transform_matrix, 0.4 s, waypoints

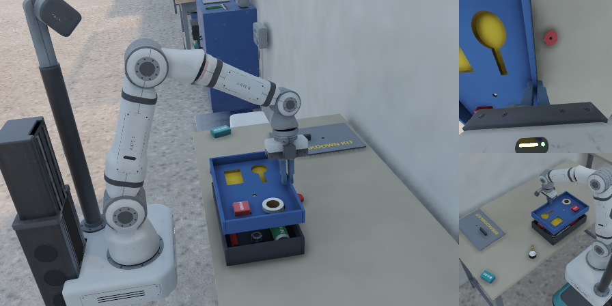R 516 -2 138, -1 -17 -99, 100 0 -1, 8. Base. Camera 255 -990 813, 9 86 -49, 99 -14 -7
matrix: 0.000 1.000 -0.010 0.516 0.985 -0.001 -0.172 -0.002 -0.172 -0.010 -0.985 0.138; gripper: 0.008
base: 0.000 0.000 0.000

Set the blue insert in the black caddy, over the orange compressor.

matrix: -0.002 1.000 -0.020 0.516 0.985 -0.002 -0.174 -0.002 -0.174 -0.020 -0.985 0.129; gripper: 0.000
